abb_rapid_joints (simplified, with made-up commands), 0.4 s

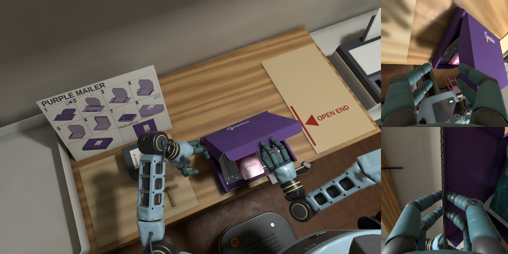R joints 144 2 -118 136 -135 98 139, 440 -5 235, 100 2 0, 0 0 -100, 0, tips 19 -8 130, 19 5 129, -19 5 129, -19 -7 131. L joints 98 51 -82 74 -52 103 -34, 489 221 171, -25 -53 -81, 44 -81 40, 48, tips 19 32 131, 19 -32 131, -19 -32 131, -19 32 131. Torso joints 548. Base. Camera 292 326 1030, 35 -14 -93, -38 -92 0
T_ROB_R: MoveAbsJ [144.3,2.4,-117.6,136.0,-135.1,97.9,139.4], v10, fine, tool0;
T_ROB_R: g_MoveTo 0.0;
T_ROB_R: Set_thumb [18.5,-7.5,129.6];
T_ROB_R: Set_index [18.6,5.3,129.4];
T_ROB_R: Set_middle [-18.6,5.3,128.7];
T_ROB_R: Set_ring [-18.6,-7.4,130.6];
T_ROB_L: MoveAbsJ [98.5,50.9,-82.0,74.4,-51.7,102.8,-34.0], v10, fine, tool0;
T_ROB_L: g_MoveTo 48.0;
T_ROB_L: Set_thumb [18.7,32.3,130.8];
T_ROB_L: Set_index [18.6,-31.9,130.8];
T_ROB_L: Set_middle [-18.6,-32.0,130.7];
T_ROB_L: Set_ring [-18.6,32.1,130.8];
Set_torso [548.5];
Set_base [0.0,0.0,0.0];

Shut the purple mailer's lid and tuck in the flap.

T_ROB_R: MoveAbsJ [142.6,-0.9,-113.5,139.2,-129.8,103.3,142.7], v100, fine, tool0;
T_ROB_R: Set_thumb [18.6,10.3,119.7];
T_ROB_R: Set_index [18.6,-20.3,111.5];
T_ROB_R: Set_middle [-18.6,-18.7,112.7];
T_ROB_R: Set_ring [-18.6,20.6,112.7];
T_ROB_L: MoveAbsJ [98.5,50.9,-82.0,74.5,-51.7,102.8,-33.9], v10, fine, tool0;
T_ROB_L: g_MoveTo 48.4;
T_ROB_L: Set_thumb [18.7,32.5,130.8];
T_ROB_L: Set_index [18.6,-31.6,130.8];
T_ROB_L: Set_middle [-18.6,-32.4,130.8];
T_ROB_L: Set_ring [-18.6,31.8,130.9];
Set_base [0.0,-0.1,0.0];
